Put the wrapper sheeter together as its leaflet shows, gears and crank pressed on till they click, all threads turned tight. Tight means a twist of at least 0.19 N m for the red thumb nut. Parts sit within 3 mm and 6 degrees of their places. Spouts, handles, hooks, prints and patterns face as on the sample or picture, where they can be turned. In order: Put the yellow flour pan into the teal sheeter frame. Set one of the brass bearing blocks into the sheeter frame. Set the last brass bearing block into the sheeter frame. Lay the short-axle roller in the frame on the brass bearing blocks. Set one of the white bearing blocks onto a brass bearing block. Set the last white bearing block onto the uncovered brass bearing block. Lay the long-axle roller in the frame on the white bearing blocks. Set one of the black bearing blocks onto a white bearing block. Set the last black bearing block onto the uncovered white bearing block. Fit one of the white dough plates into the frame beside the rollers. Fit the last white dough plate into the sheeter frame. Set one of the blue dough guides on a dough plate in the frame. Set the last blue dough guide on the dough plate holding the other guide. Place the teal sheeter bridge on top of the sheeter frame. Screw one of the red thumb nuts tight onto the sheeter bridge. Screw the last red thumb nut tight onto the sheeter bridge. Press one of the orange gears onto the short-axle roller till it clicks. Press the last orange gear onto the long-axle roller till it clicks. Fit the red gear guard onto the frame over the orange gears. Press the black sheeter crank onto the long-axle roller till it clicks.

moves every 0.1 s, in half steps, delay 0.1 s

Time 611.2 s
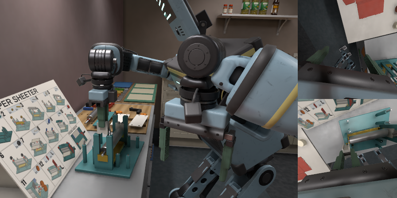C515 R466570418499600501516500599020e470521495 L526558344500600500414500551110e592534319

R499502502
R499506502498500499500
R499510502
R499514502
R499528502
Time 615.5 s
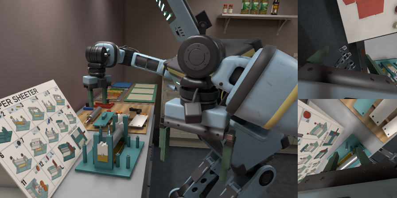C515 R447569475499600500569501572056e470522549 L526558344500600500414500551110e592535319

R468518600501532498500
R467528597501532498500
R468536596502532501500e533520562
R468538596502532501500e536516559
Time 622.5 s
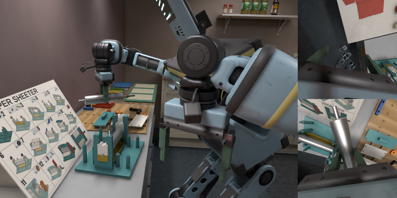C515 R454566479500600500449500586039e471522554 L526558344500600500414500551110e592534319

R524494445500464500500
R524496445500462500500e488492455
R525496448500462500500e489496453
R525496448500464500500e491496454
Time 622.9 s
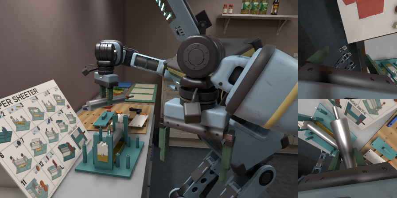C515 R459566467500600500427500568039e468522543 L526558344500600500414500551110e592534319

R525496448498464499500e492498452
R523494447498462499500e493496448
R523496447500462500500e494498446
R523500447500464500500e496500447
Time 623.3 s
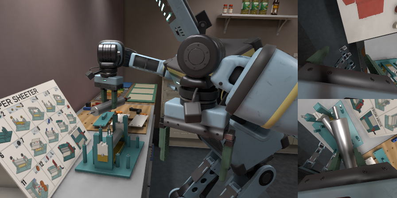C515 R464567456500600500411500545039e466521533 L526558344500600500414500551110e592534319

R522506453500468500500e497504454
R518516462500472500500e497510463
R512528475500480500500e498512477
R507538486500490500500
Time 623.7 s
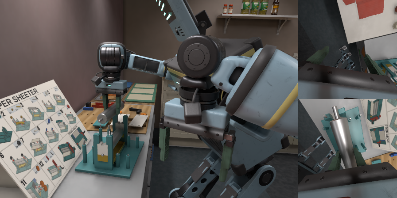C515 R468569445500600500402500521039e465523522 L526558344500600500414500551110e592534319

R505532494500496500500
R503520499
R502506501
R500498500
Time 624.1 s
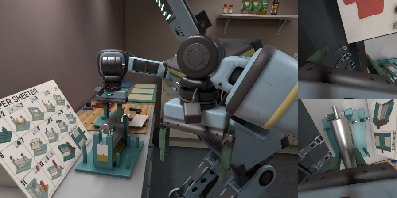C515 R469577443500600500401500516039e465527520 L526558344500600500414500551110e592534319

hold
hold
R500496500
R500498500499500502500
R498502499
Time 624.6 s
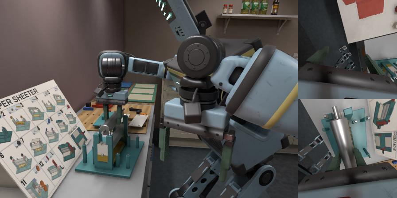C515 R469578443500600500401500516039e465527520 L526558344500600500414500551110e592534319

R497506501
R500518500
R502528501
R502534501
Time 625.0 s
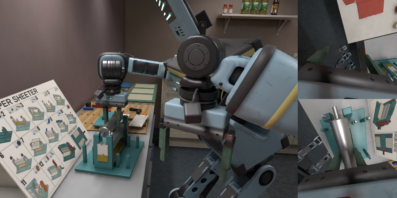C515 R469582443499600500401499516039e464530520 L526558344500600500414500551110e592534319

R500534500
R502522501
R502508501
hold
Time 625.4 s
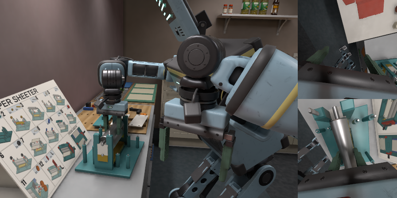C515 R469589443499600500401499516039e464533521 L526558344500600500414500551110e592534319

hold
R500502500500500500510
R500502500500500500506
hold
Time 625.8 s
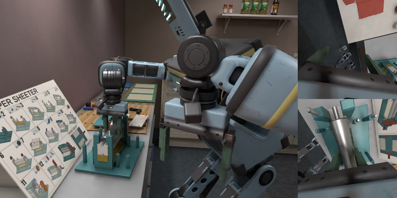C515 R469589443499600500401499516048e464533520 L526558344500600500414500551110e592534319

hold
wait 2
R500490500
R500476500
R500454500
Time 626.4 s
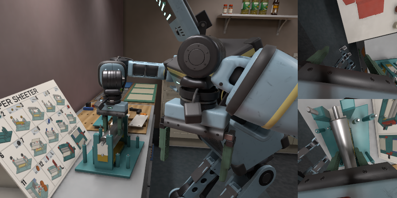C515 R469589443499600500401499516045e464533520 L526558344500600500414500551110e592534319

R498438504500500500492
R497436516500502500500
R493442534500504500500
R485458559500508500500e503478559
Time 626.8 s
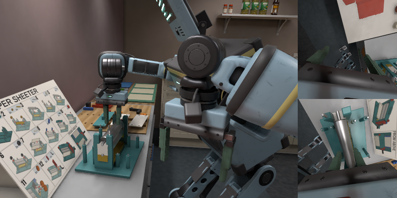C515 R469577445499600500401499517037e465527522 L526558344500600500414500551110e592534319

R479474581500510500500e509484579
R476486597500510500500e514492593
R475492605501510498500
R474496607501512498500
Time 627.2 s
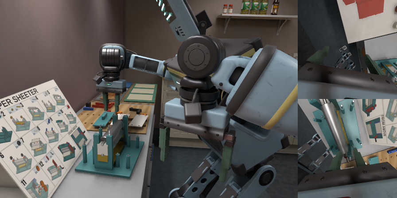C515 R464570464499600500403499524037e468524544 L526558344500600500414500551110e592534319

R475498605500512500500
R475502603500512500500
R475508605502512501500
R473518604502512501500
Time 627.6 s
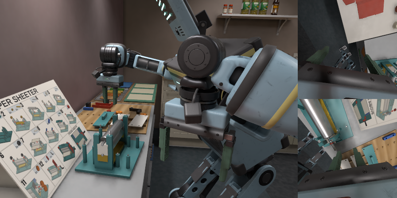C515 R459570484500600499405500532037e473527560 L526558344500600500414500551110e592534319

R474522603501512498500e549516579
R475524603501512498500e554514572
R474524603500512500500e555514566
R473526604500512500500
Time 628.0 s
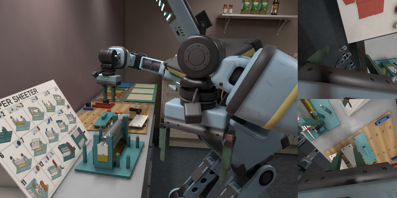C515 R453575510500600500409500541037e487531581 L526558344500600500414500551110e592534319

R475526605500512500500
R475526603502512501500
R474524603502512501500
R474524603500512500500
